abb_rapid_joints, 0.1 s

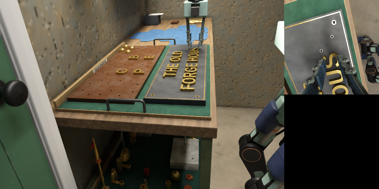R joints 64 35 32 116 -31 37 -101, 375 -262 911, 1 -1 -100, -100 1 -1, 30. Torso joints 397. Base. Camera 327 777 1202, 26 -85 -46, -96 -25 -9
MoveAbsJ [63.9,34.8,32.4,116.4,-30.7,36.6,-100.7], vmax, fine, tool0;
g_MoveTo 30.4;
Set_torso [397.0];
Set_base [0.0,0.0,0.0];

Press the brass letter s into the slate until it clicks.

MoveAbsJ [63.5,35.7,31.9,116.4,-31.1,36.0,-100.4], vmax, fine, tool0;
g_MoveTo 29.9;
Set_torso [395.4];
Set_base [0.3,0.0,0.0];
